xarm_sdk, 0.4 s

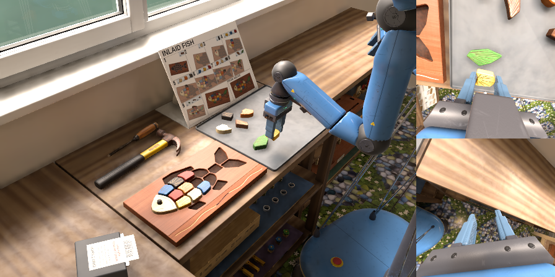R 442 -293 200, 47 -10 -87, 64 -65 42, 42. L 357 298 76, 5 0 -100, 21 -98 1, 42. Base. Camera -441 1143 876, 66 -47 -59, -58 -82 1
right.set_servo_cartesian([442.1, -292.6, 200.0, 154.5, -14.3, 51.2])
right.set_gripper_position(377)
left.set_servo_cartesian([356.8, 297.6, 75.8, 179.2, -2.8, 12.3])
left.set_gripper_position(381)
base.move(0.0, 0.0, 0.0)

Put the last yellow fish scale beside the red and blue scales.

right.set_servo_cartesian([442.2, -292.3, 200.0, 154.5, -14.2, 51.2])
left.set_servo_cartesian([353.5, 419.4, 75.7, 180.9, -2.6, 12.7])
left.set_gripper_position(329)
